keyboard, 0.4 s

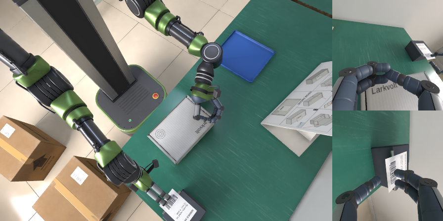R -90 765 -71, 62 57 -53, 44 -82 -37, 26, tips 0 -22 145, 12 21 147, -12 21 147. L 92 686 184, 25 55 -80, -86 -25 -44, 0, tips 0 5 129, 12 -4 131, -12 -5 130. Base. Camera 846, -10 94 32, 99 11 0

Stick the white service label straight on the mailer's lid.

R> d7 s6 x1
